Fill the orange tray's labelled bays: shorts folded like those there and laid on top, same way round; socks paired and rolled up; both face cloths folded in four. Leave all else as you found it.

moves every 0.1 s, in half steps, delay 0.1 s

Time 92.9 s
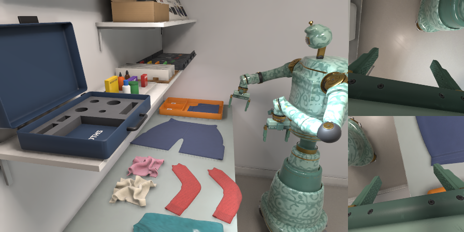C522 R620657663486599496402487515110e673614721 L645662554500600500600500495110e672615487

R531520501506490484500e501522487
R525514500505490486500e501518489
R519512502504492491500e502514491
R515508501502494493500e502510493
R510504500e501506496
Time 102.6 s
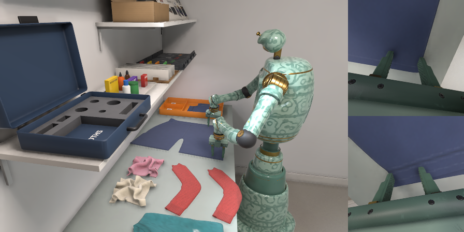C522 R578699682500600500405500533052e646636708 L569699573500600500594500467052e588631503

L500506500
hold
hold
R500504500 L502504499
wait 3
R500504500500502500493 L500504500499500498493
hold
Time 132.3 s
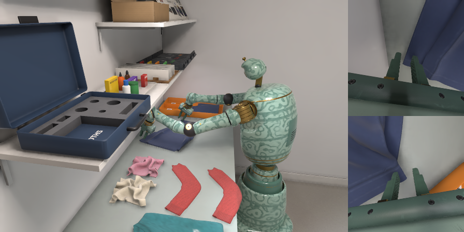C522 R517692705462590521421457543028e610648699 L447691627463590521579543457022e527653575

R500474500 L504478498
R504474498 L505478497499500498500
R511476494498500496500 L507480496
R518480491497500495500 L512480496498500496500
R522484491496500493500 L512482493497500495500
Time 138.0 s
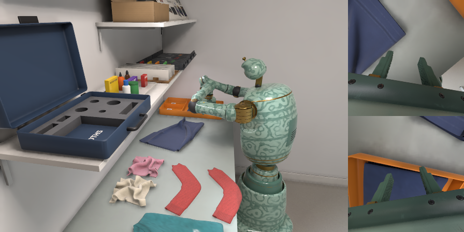C522 R565673725501600492403499475055e634640728 L570672685498600507597500525058e540632619

R521498518498486496500 L568506543503486501500e546500548
R515500510499490498500 L543504527503492501500e529500530
R505498504500496500503
R499498498500500500500 L499498498502500499500
hold
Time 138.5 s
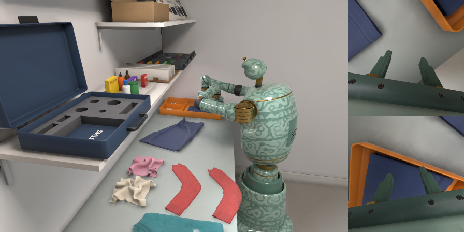C522 R569673728503600491406500467058e636639729 L581673692497600508594500533058e547631626

hold
hold
hold
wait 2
B500498502
B500493510
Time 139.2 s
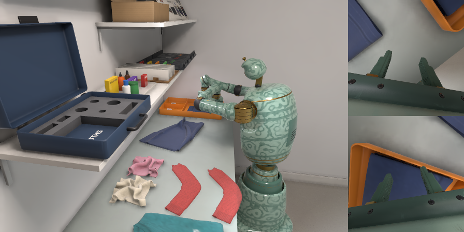C522 R569673728503600491406500467058e636639729 L581673692497600508595500533058e547631625

B501485521
B502477532
B503469543
B503462553
B504456561
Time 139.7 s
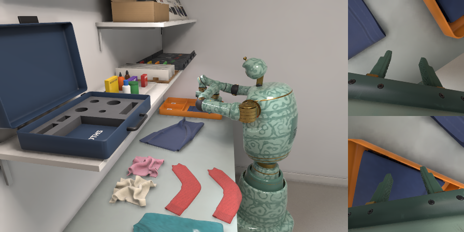C522 R561673727504600492410500457058e626639737 L578673692496600508590500543058e552631622

B505451568
B505448573
B506445577
B506443579
B506442580
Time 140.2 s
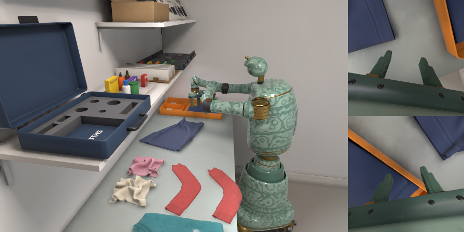C522 R544673721506600493424500434058e604639748 L569673692494600507576500565058e563631617

B506444578
B506446576
B506450571
B505454564
B504459556
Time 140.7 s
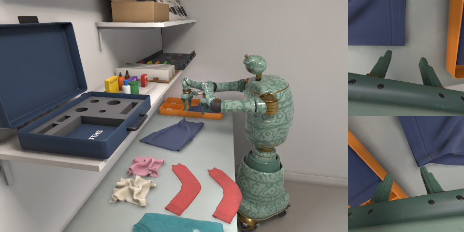C522 R529673710508600495446500416058e579639753 L561673689493600505554500584058e575631615

B503465548
B502473538
B501481527
B500489515
hold
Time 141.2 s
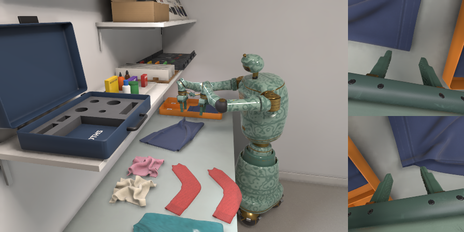C522 R522673703509600496458500409058e568639752 L557673687492600504542500591058e581631616

hold
hold
hold
hold
E494501
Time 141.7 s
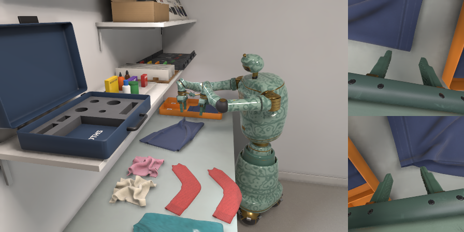C522 R522673703509600496459500409058e568639753 L557673687492600504541500591058e581631616

E475505
E449511
E431515
E435514
E457509
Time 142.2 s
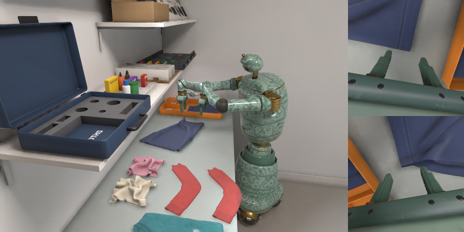C522 R522673703509600496459500409058e568639753 L557673687492600504541500591058e581631616

hold
hold
hold
hold
hold
hold
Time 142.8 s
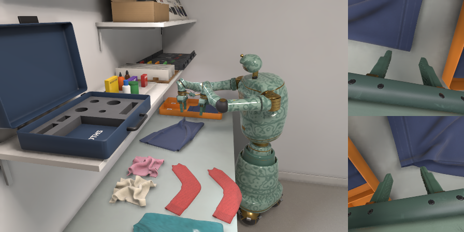C522 R522673703509600496459500409058e568639753 L557673687492600504541500591058e581631616

R506510498498500502500 L500510500498500500500
R512522494498500504500 L500522498496500500500
R512526494498500504500 L502528498496500500500
R512526494498500504500 L502528500496500500500
R514526494496500504500 L500526500496500500500
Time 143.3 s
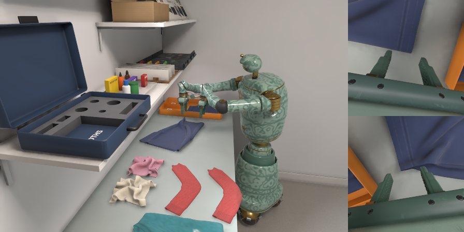C522 R524678702506600495459498409058e569643754 L557678686492600501541502591058e581633617

R514526494496500504500 L500526500494500500500
R512524494498500504500 L500528498494500500500
R512526492498500504500 L500528498496500500500
R510526494 L500526498498500500500
R508528496498500502500 L498526500498500500500
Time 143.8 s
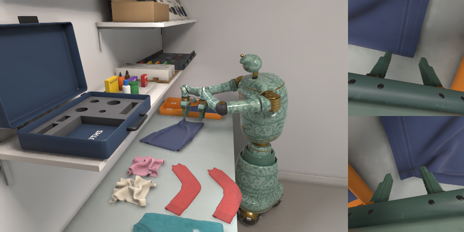C522 R527686700502600492459494409058e572651756 L557686686493600497541506591058e582638619

R504528498 L496526502
R502528500 L496526504
R500528500 L494526504
R498528502 L494526502
R492526504 L498526502e506524506
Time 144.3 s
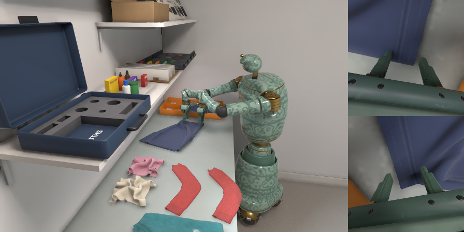C522 R527694700502600492459493409058e574657756 L555694687493600496541507591058e583642621

R486522506 L500524500e506524504
R490512504 L502514500
hold
L502500500
R502500500
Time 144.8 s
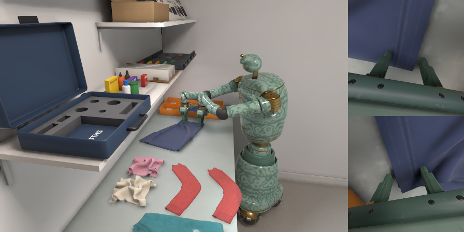C522 R525697701502600492459493409058e575658754 L555697687492600496541507591058e584646621

L500500500
hold
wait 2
R500500500 L500502500
R500504500
R502504500 L502504500
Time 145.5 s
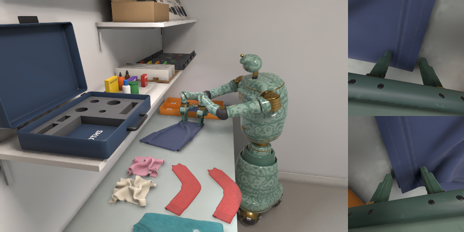C522 R525698701502600492459493409058e575659754 L555697687492600496541507591058e584646621

R502504500 L502504500
R502504500 L500504500
R502506498 L500504500
hold
R500504500 L500504500500500500500
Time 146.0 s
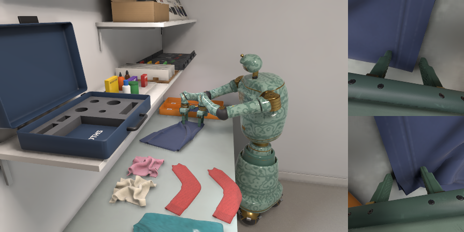C522 R525699700502600492459493409058e575660754 L555698687492600496541507591058e584646621

R500504500
hold
R500506500
hold
R500504500
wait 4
R500504500498500500494 L500504498500500500495
R498504498 L500504496
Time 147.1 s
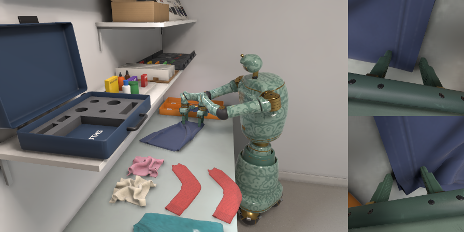C522 R525699700502600492459493409058e575660754 L555698687492600496541507591058e584646622

R498504494498500500493 L498504496500500500493
R498504494 L498504496
R498504494498500502494 L498504496500500500495
R496504494 L498504494498500500500
R498504494498500500494 L498504494498500500494
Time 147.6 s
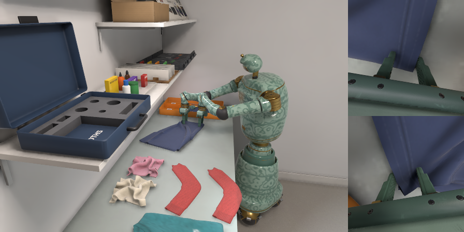C522 R525699699501600490459492409043e575660754 L554698686492599494541509591043e584646621

R496504494498500500500 L496504494
R498504494498500500495 L498504494498500502496
R498504494496500502500 L498504492
R498502494496500502495 L498504492498500500494
R496504494 L496504492498500500500
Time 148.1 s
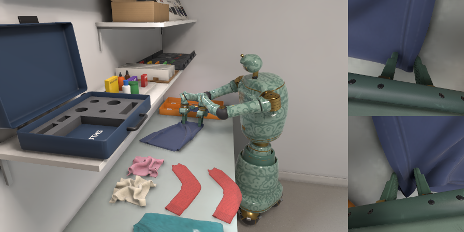C522 R524699698500599488459489409028e575661753 L554698685490599492541511591029e584645620

R496504494498500500495 L498506492496500502495
R496504494496500502500 L496504492
R498504494496500502494 L496506492494500502494
R498504494496500502500 L496506490494500502500
R496504494494500502493 L498504492494500502494
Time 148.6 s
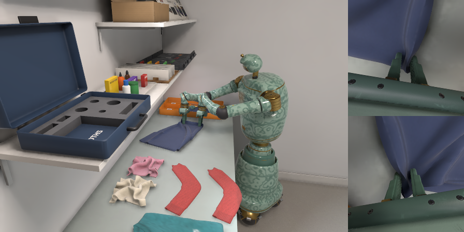C522 R524699697499599485459486410020e576661753 L553698684489599490541514590019e584645621

R496504492492500504500 L498504490492500502500
R496506492492500504494 L498504490492500502495
R496504492 L496504490494500502500
R496506494498500502494 L496506490494500502494
R498506496498500500494 L498504492496500500494
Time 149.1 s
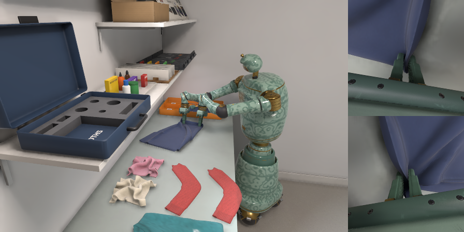C522 R523698695496598480460480411010e577663754 L553697682487598485541519589009e583643622

R498506500500502500495
R498504500500502500495
R498506500500500500495 L498506494
hold
L498506494
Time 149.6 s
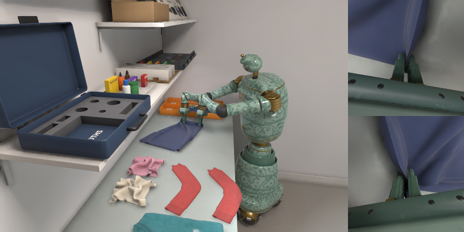C522 R523698695496598479460479411009e577663754 L553697682487598484541520589008e583642622

hold
hold
R498490500 L498490496
R500474500 L498474496
R502464498500502500500 L502466492
R504460496500504500500 L506462490500502500500
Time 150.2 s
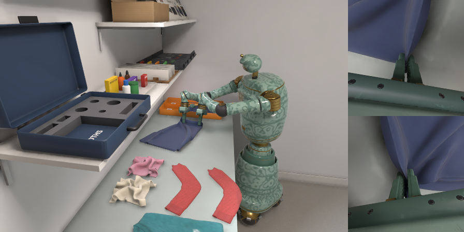C522 R523695695496598479460479411009e576662754 L552693681487598483541521589006e583640622

R508464490500506500500 L506464484500506500500
R508466486500506500500 L504466480500508500500
R510466486500506500500 L506466478500508500500
R512464486500508500500 L508466478498506500500
R512466486500508500500 L508466478498506500500
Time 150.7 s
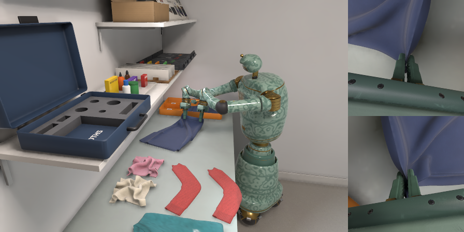C522 R525684691495598479454479414009e573655754 L553683676485598484546521586006e581632615

R510466486500506500500 L506466480500508500500
R510466486500506500500 L504466478500508498500
R510466484500508500500 L506466478500508498500e500484478
R510466486500508500500 L506466478500508500500e500484480
R510466486500508500500 L508468478498506500500e502480478
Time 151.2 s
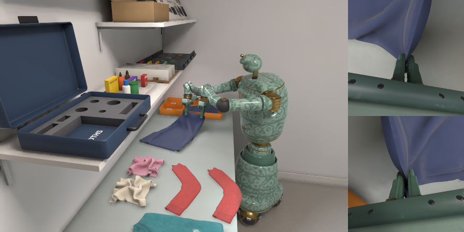C522 R527676688493598480448479417009e570649754 L555674670484598486552520583006e581627608

R512466486500508498500 L508466478498506500500
R512466486500506498500 L506466480500508500500
R510466486500506500500 L506466480500508498500
R510470486500508500500 L506468480500506498500
R508480492 L504480488498504500500
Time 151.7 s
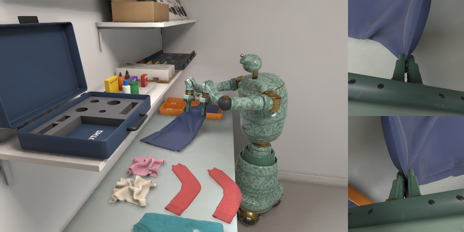C522 R530667684492598480442479421009e568642752 L556665665484598487557520579006e582621602

hold
hold
hold
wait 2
L502498498
hold
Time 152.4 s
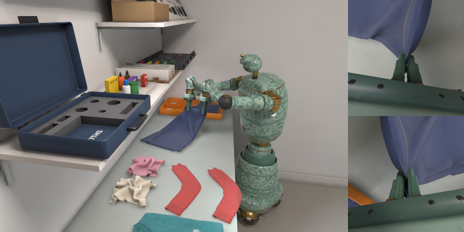C522 R530666683492598480442479421009e568641752 L556665664484598486558521579006e582620602

hold
hold
R514494498500510500500 L506496492500512500500
R528490496500522500500 L510492484502522500500
R536490496500526500500 L510490478502526500500
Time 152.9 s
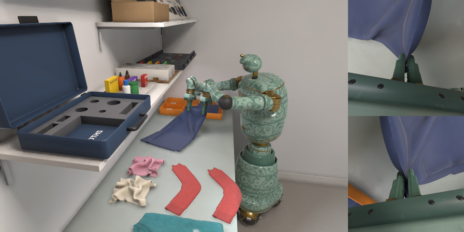C522 R532666683491598481438479424009e568640752 L557664663483598487562521575006e583620601

R536490496500526500500e500490510 L508490480500526500500
R534490496500526500500 L508490482498526500500
R534490496500526498500 L510490482500526500500e506518476
R534490496500526498500 L510490480500526500500
R534490494500526498500 L508492480500526500500
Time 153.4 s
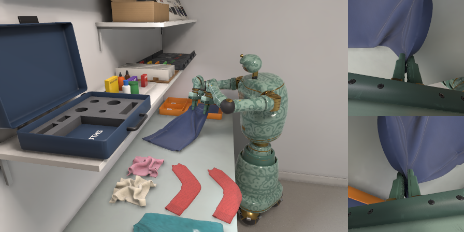C522 R542663682486598484420479444009e568636756 L559662657480598493580521556006e585625592

R534490496500526500500 L510492480500528500500
R536490496500526500500 L510490480500526500500
R536490496500526498500 L510490482500526500500
R534490496500526498500 L510490482500526500500
R534490498500526500500 L508490480500526500500
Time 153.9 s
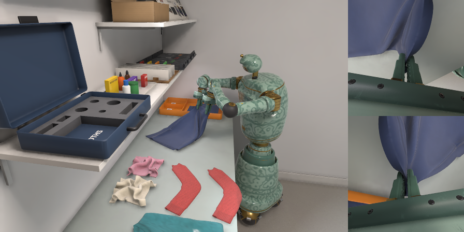C522 R550661680482598487409479465008e567628756 L561659652479598498591521535006e587628585

R534488496500526500500 L508490480500526500500
R536488496502528498500 L510492482500526500500
R534490498502526498500 L510492484500524500500e512502478
R520494500500516500500 L506494488498516500500e508496484
R508496500 Le502496494
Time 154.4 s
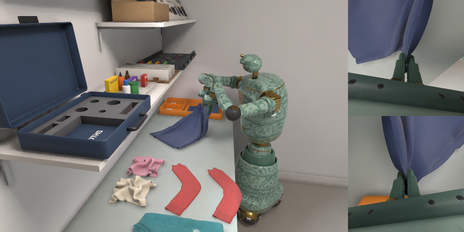C522 R558659679480598492403479486007e567620755 L563657647479598502597521514006e590629580

hold
hold
hold
R504494500 L504494500e504482496
R504482500e510460504 L504482502e512444488
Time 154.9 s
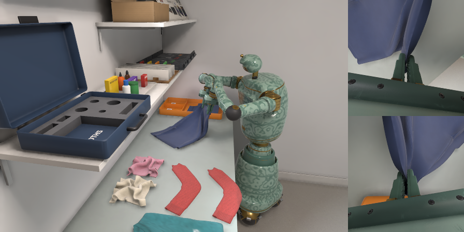C522 R558658679480598492403479486007e567620755 L563657647479598502597521514006e590628579

R504466500e518428506 L504466502e520412486
R504450502500500502500e522414508 L504452500500500502500e526400490
R504442502e524414506 L504442500e526402494
R502446502e522426504 L502446500e524416498
R500452500e520436502 L502452500e522430500
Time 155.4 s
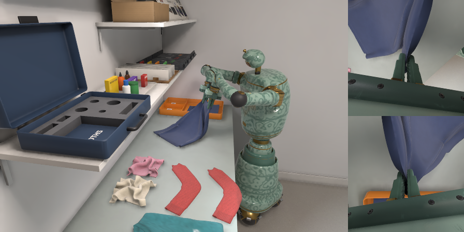C522 R559646679480598492403479486007e573599756 L564645647478598502597522514006e596603578

R500454500e518442500 L502456500e520436502
R502452500e518440500 L502454500e520434502
R502454502e518442500 L500454502502500500500e518436502
R500462500e514452500 L500462502e514450504
R500466500e512456498 L500466500e514452504
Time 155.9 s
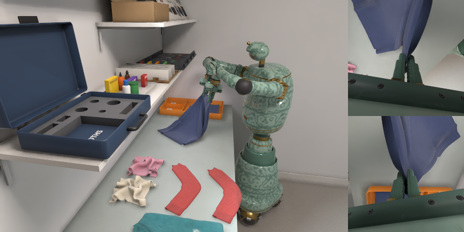C522 R559635679480598492403479486007e576586756 L563634647478598502597521514006e600589578

R500470500e512456498 L500472500500500500500e514450504
R502482500500500500500e508468500 L502484500e510464502
R502496500e504486500 L502496500e502486504
Le500500500
hold
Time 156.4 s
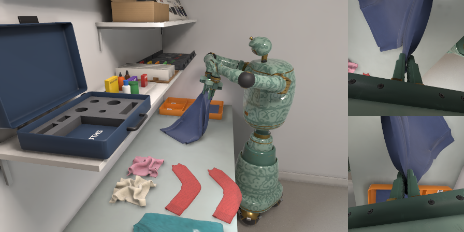C522 R559632679480598492403479485007e579578755 L563630647479598502597521514006e603580579

L502496500500500500500
hold
hold
B499504497
B497512490
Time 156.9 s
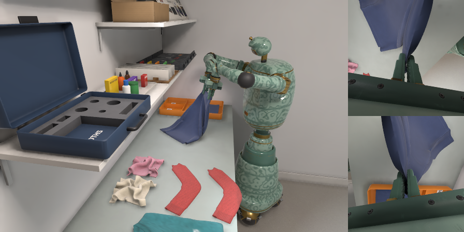C522 R558631679480598492403479486007e579578755 L563630647479598502597521514006e603580579

B495521482
B493529476
B491536470
B490542464
B489547460
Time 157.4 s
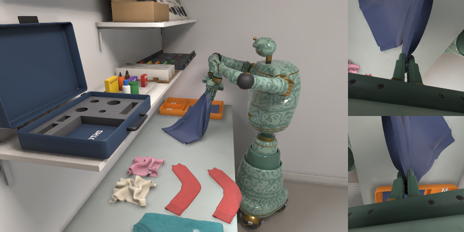C522 R564631675479598493402479494007e589578750 L566630643479598504598521506006e600580573

B488549459
B488551457
B489550458
B489548460
B489544463
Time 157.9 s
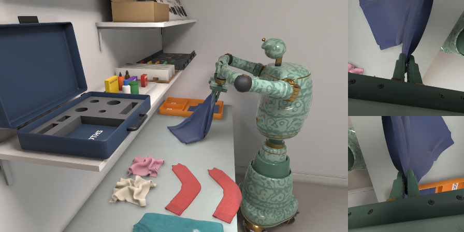C522 R574631667478598497403479509007e610578738 L570630635480598507597521491006e593580560

B491538468
B493532474
B494524480
B496515487
hold
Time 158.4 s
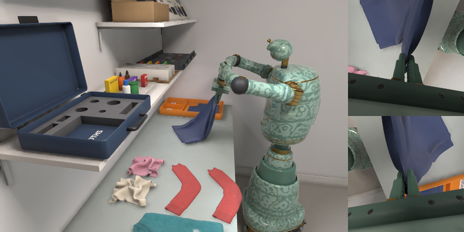C522 R579631660478598499404479519007e623578726 L572630629481598509596521481006e587580552

R501498504
hold
hold
hold
hold
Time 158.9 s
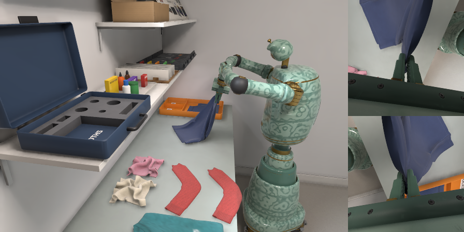C522 R579631660478598499404479519007e624578725 L573630629481598509596521481006e587580551

hold
hold
R502492499 L502492499
R502482499e506480498 L502482499e506478500
R504470499e509466497 L504470499e510462499
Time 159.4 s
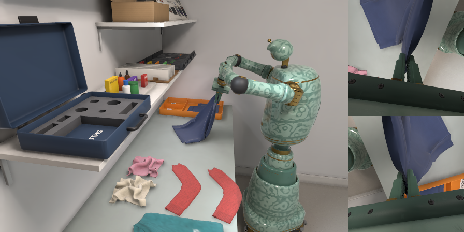C522 R579630661478598499404479519007e625576725 L572628629481598509596521481006e587578551

R504460499e509458497 L504460499e511456500
R504454501e511454496 L504456499e511454500
R500444500e513446495 L503446501e513444502
R502450499e511452494 L503452501e511452500
R502456499e509458497 L502456499501500502500e509460501
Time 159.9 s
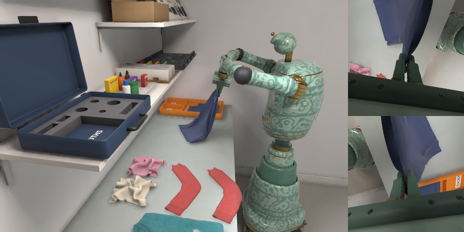C522 R579617660478598499404479519007e627563724 L573616629481598509596521481006e591565552

R500462500e508462497 L499462498e508460499
R500458500e508458497 L499458498e509456501
R502454499e509454497 L502454499e509454501
R502456499501500502500e508458497 L503456501e509456501
R502460499e506462498 L503462501e507460502
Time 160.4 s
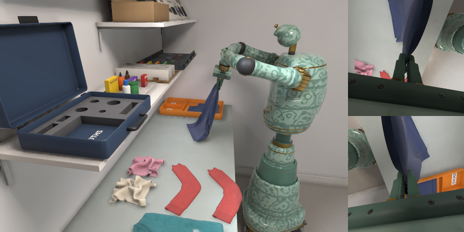C522 R579607660478598499404479519007e629554723 L573606629480598509596522481006e593555551

R500456500e508458497 L502456499e507458502
R500458500e506458498 L502460499e507460502
R502460499e506460498 L502460499e505460502
R502454499e506456498 L500456500e507456502
R503456501e506458498 L500458500e505458502
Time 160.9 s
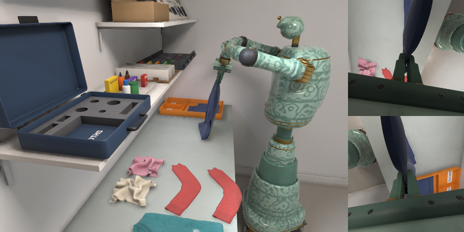C522 R579595660478597499404478519007e631541722 L573594629480598509596521481006e595542552

R503458501e506458498 L502458499e505458502
R500458500e503460497 L502458499e504460501
R500456500e503458497 L502456499e505458502
R502456499e503458497 L500456500e505458502
R502460499e503462497 L500462500e503462501
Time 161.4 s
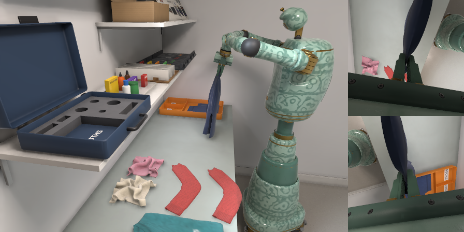C522 R579584661478598499404478519007e632530721 L573583629480597509596522481006e596531552

R500462500e501462497 L502466499499500498500e503464501
R500468500e502464499 L502468499e503464501
R502478499e500474500 L500476500e502474499
R502488499499500498500 Le500488500
hold
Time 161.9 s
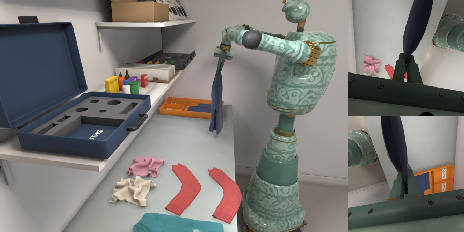C522 R579578660478598499404479519007e632524721 L573576629481598509596521481006e596524552

hold
L502496499
hold
hold
E502503
